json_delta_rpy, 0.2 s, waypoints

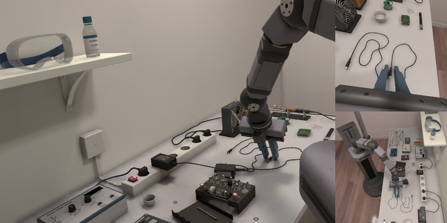R 636 80 700, 45 -28 -85, -54 -84 -1, 21. Camera -329 332 1161, 96 7 -28, 4 -99 -10

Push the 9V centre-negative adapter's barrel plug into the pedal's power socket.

{"arm": {"grip": 0.00}}
